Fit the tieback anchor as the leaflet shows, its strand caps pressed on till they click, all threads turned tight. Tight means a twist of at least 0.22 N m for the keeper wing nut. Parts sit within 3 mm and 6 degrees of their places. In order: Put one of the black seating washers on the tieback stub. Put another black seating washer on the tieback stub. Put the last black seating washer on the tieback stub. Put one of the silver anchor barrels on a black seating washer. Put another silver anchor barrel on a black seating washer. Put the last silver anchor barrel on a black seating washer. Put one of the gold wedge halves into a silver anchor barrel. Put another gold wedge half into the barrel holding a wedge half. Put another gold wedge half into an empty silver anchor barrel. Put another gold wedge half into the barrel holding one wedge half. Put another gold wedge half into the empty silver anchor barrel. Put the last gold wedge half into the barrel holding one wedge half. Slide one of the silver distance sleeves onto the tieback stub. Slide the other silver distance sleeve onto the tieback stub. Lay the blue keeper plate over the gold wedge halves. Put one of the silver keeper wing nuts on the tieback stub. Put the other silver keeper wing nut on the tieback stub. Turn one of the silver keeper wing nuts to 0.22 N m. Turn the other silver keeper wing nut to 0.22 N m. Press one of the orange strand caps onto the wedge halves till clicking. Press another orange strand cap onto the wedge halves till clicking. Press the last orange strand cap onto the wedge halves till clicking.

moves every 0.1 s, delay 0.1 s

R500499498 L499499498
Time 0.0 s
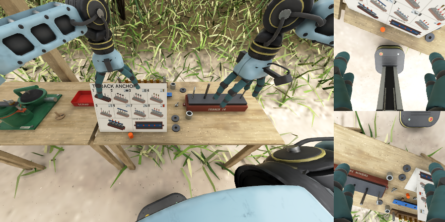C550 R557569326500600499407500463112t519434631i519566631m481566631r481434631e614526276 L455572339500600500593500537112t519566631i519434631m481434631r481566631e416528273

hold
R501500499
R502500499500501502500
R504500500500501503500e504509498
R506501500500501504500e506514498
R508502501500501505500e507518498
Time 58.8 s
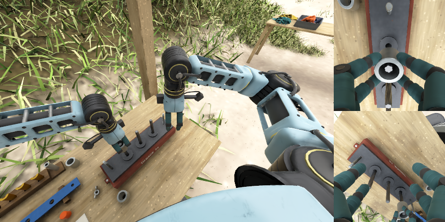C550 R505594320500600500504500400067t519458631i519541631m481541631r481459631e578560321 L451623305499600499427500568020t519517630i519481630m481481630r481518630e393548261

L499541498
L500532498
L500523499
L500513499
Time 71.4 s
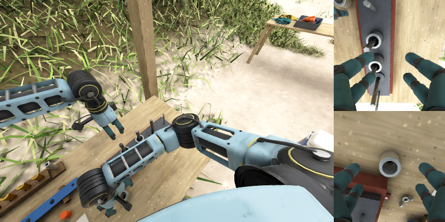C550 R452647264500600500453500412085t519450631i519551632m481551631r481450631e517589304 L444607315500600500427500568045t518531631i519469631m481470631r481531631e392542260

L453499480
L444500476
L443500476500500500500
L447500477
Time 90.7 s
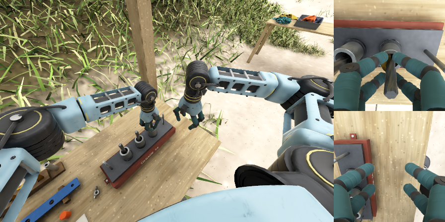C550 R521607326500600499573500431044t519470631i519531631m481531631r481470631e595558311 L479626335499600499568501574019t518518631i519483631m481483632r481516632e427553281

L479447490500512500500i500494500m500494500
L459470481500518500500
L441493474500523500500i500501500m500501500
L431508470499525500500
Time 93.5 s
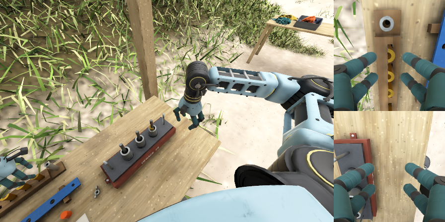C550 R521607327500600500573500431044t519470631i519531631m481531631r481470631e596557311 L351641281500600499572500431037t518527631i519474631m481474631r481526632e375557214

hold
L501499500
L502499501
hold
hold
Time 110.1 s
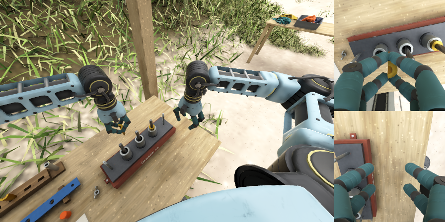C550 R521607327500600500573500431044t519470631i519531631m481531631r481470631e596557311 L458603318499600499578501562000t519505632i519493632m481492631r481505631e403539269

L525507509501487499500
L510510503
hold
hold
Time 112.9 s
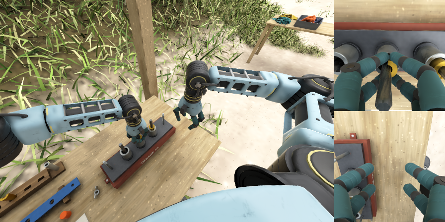C550 R521607327500600500573500431044t519470631i519531631m481531631r481470631e596557311 L466634321498600501569501573013t519515631i519486631m481486630r481513631e411554275

L499463499500494500500t500508500m500487500r500510500
L496443497500489500500i500497500m500496500
L490434494500483500500m500501500e488464490
L471447486500480500500e474470480
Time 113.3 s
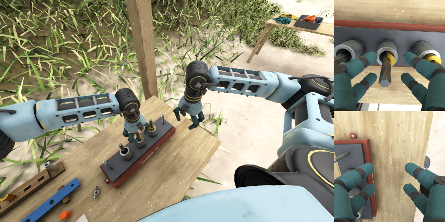C550 R521607326500600499573500431044t519470631i519531631m481531631r481470631e596557311 L465621321498600501562500578037t519527631i519474631m481472631r481527631e408546273

L451469477500478500500r500499500
L435493470499478499500
L427507468499478499500
L425515466499478500500
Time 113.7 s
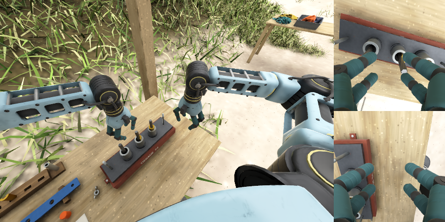C550 R521607327500600499573500431044t519470631i519531631m481531631r481470631e595557311 L449612314498600501541500591037t519527631i519474631m481474631r481526631e392542260

L426518466499478500500
L427519466499478500500
L427519466499478500500e471508441
L427519466499478500500
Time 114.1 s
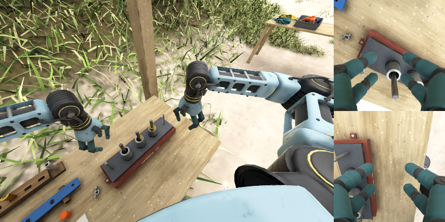C550 R521607327500600499573500431044t519470631i519531631m481531631r481470631e596557311 L425617303499600501516500599037t519527631i519474631m481474631r481526631e380545240

L426519466499478500500
L426519466499478500500
L426519465499477501500
L427519466500477501500
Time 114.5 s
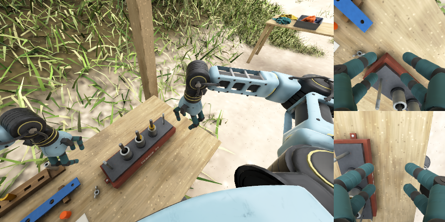C550 R521607327500600500573500431044t519470631i519531631m481531631r481470631e596557311 L400623293500600500491500600037t519527631i519474631m481474631r481526631e375549221

L427519466500478501500
L426519466500478501500
L426519466499478501500
L426519465499478501500
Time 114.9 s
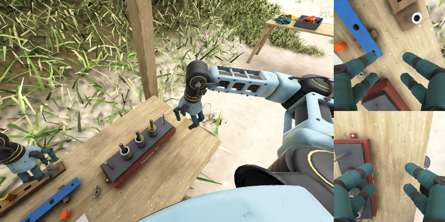C550 R521607327500600500573500431044t519470631i519531631m481531631r481470631e596557311 L375630282500600500465500594037t519527631i519474631m481474631r481526631e375553208

L427519466500478501500
L427518466500478501500e500502494
L428518466500478501500e499501502
L434516469500480501500e499500508
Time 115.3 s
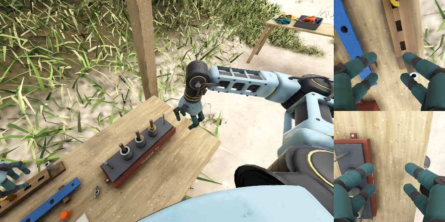C550 R521607327500600500573500431044t519470631i519531631m481531631r481470631e596557311 L351636271501600500442501582037t519527631i519474631m481474631r481526631e375554204

L443513474500483501500
L462508482500488502500
hold
hold
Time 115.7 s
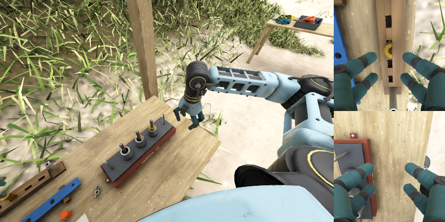C550 R521607327500600500573499431044t519470631i519531631m481531631r481470631e596557311 L334641263501600500428501570037t519527631i519474631m481474631r481526631e375555207

hold
hold
hold
hold
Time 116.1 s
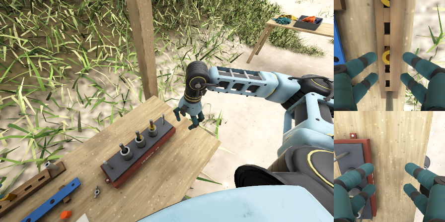C550 R521607327500600500573499431044t519470631i519531631m481531631r481470631e596557311 L332641263500600500428500569037t519527631i519474631m481474631r481526631e375555207

hold
L502499500
L503499500
hold
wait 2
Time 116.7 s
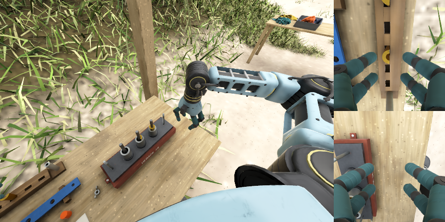C550 R521607327500600500573499431044t519470631i519531631m481531631r481470631e596557311 L333641263500600500428500569037t519527631i519474631m481474631r481526631e375555207

L501507499t500496500i500504500m500504500r500496500
L502516499t500495500
L502524499t500495500i500504500m500504500r500496500
L502525500t500495500i500504500m500504500r500496500
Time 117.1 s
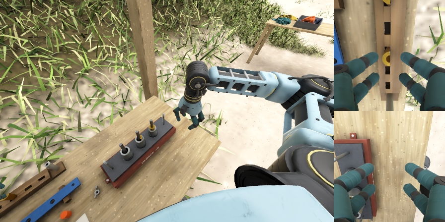C550 R521607327500600500573500431044t519470631i519531631m481531631r481470631e596557312 L333646263500600500428500569029t519522631i519477631m481477631r481523631e375556209

L501521499t500495500i500504500m500504500r500496500
L501515499501500500500t500495500i500504500m500504500r500496500
L501508499t500495500i500504500m500504500r500496500
Lt500495500i500504500m500504500r500496500
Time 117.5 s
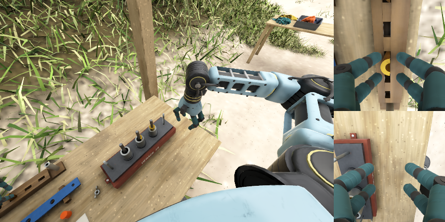C550 R521607327500600500573499431044t519470631i519531631m481531631r481470631e596557311 L333652263500600500428500569018t519516631i519482631m481482631r481518631e375557212

L501500500500501500500t500495500i500504500m500504500r500496500
Lt500495500i500504500m500504500r500496500
Lt500495500i500504500m500504500r500496500
Lt500495500i500504500m500504500r500496500
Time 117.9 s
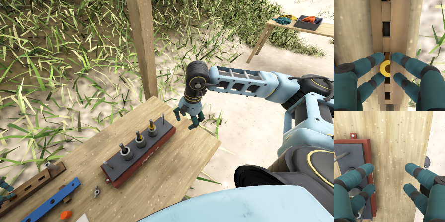C550 R521607327500600500573499431044t519470631i519531631m481531631r481470631e596557311 L333652263500600500428500570007t519510631i519486631m481486631r481513631e375558212

Lt500495500i500504500m500504500r500496500
Lt500496500i500504500m500504500r500496500
Li500504500m500504500r500496500
Li500499500m500504500r500501500
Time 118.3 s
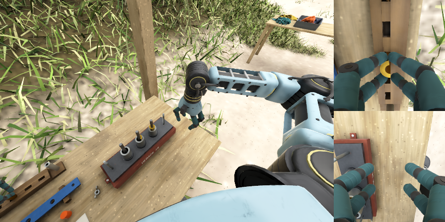C550 R521607327500600500573499431044t519470631i519531631m481531631r481470631e596557311 L333652263500600500428500570000t519505631i519490631m481491631r481509631e375558212

Lm500504500
Li500501500r500499500
Lt500496498i500507498m500504498r500494498
L501499499
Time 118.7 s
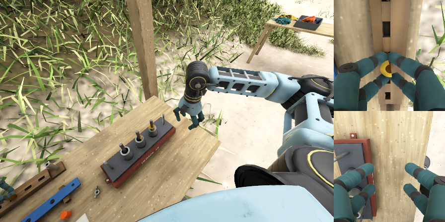C550 R521607327500600500573499431044t519470631i519531631m481531631r481470631e596557311 L333652263500600500428500570000t519504631i519490631m481494631r481509631e375558212

L501498499
L501494499i500504498
L501481499
L503468500
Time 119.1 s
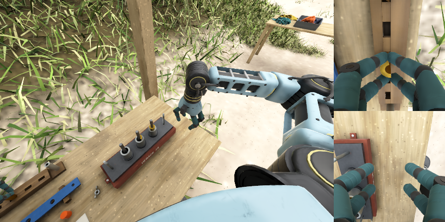C550 R521607327500600500573499431044t519470631i519531631m481531631r481470631e596557311 L333650263500600500428500570000t519504630i519491631m481494630r481508630e375557211

L509461503500504500500
L519462507500508500500
L537468515500514500500i500505498m500504498
L554475522500519500500r500495498
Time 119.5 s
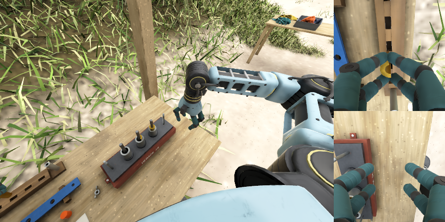C550 R521607327500600500573499431044t519470631i519531631m481531631r481470631e596557312 L339638265500600500434500575000t519503630i519491631m481494630r481508630e376554204

L565479527500522500500i500506498m500505498
L570480529500524499500
L572481530500524499500t500497499
Re500500501 L572481530500524499500e497493517
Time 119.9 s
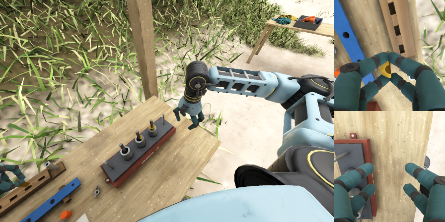C550 R521607327500600500573499431044t519470631i519531631m481531631r481470631e596557312 L360631275499600500456500590000t519504630i519492631m481494630r481508630e376554203

L572482529500524499500
L572481529500524499500
L572482529499524499500
L573482529500523499500
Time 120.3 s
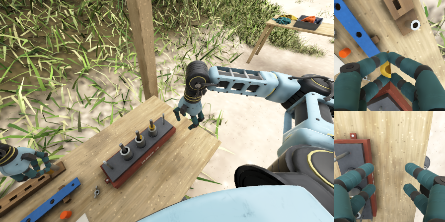C550 R521607327500600500573499431044t519470631i519531631m481531631r481470631e596557311 L384625285499600500483500598000t519503630i519492631m481494630r481508630e375551212

L573482529500523499500e503487548
L573482529500524498500e507485553
L572481529500524499500
L572481529500524499500
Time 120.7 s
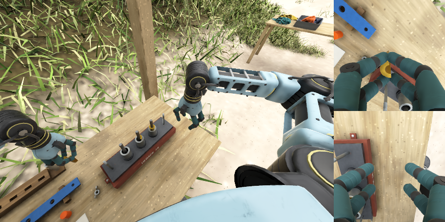C550 R521607327500600500573499431044t519470631i519531631m481531631r481470631e596557311 L408619296499600500510500599000t519503630i519492631m481494630r481508630e376546228

L572481529500524499500
L572482529500524499500
L573482529500524499500
L573482529500523499500e538490557
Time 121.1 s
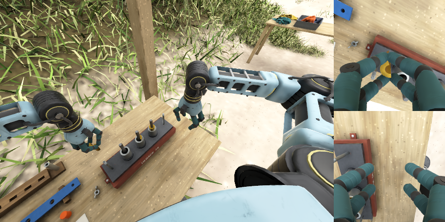C550 R521607327500600500573499431044t519470631i519531631m481531631r481470631e596557311 L432613306499600500537501593000t519503630i519492631m481494630r481508630e384542248

L573482528500523498500e543490554
L571482528500523498500
L565484525500521499500
L556486521500518499500
